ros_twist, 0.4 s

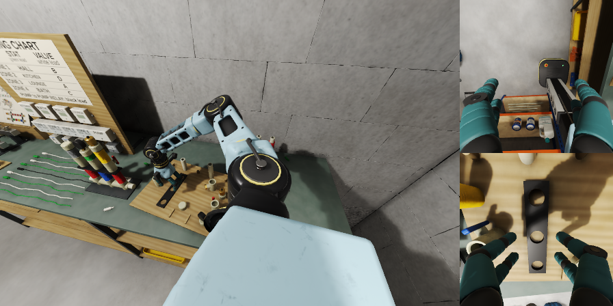R 464 -426 59, 0 0 -100, -100 8 0, 59, tips 18 -38 131, 19 38 131, -19 38 131, -19 -38 131. L 292 260 396, 0 0 -100, 0 -100 0, 112, tips 19 66 131, 19 -66 131, -19 -66 131, -19 66 131. Base. Head -74 43. Camera 75 -80 662, 20 -71 -68, -96 -27 0

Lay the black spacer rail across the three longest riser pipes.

right_twist: {linear: {x: -0.003, y: 0.000, z: -0.042}, angular: {x: 0.00, y: 0.00, z: 0.00}}
right_gripper: {position: 0.047}
right_thumb: {thumb_x: 0.000, thumb_y: 0.011, thumb_z: -0.001}
right_index: {index_x: 0.000, index_y: -0.016, index_z: -0.001}
right_middle: {middle_x: 0.000, middle_y: -0.016, middle_z: -0.001}
right_ring: {ring_x: 0.000, ring_y: 0.016, ring_z: -0.001}
left_twist: {linear: {x: 0.000, y: 0.000, z: 0.000}, angular: {x: 0.00, y: 0.00, z: 0.00}}
left_gripper: {position: 0.112}
left_thumb: {thumb_x: 0.000, thumb_y: 0.000, thumb_z: 0.000}
left_index: {index_x: 0.000, index_y: 0.000, index_z: 0.000}
left_middle: {middle_x: 0.000, middle_y: 0.000, middle_z: 0.000}
left_ring: {ring_x: 0.000, ring_y: 0.000, ring_z: 0.000}
cmd_vel: {linear: {x: 0.000, y: 0.000}, angular: {z: 0.000}}
head: {pan: 0.00, tilt: 0.00}
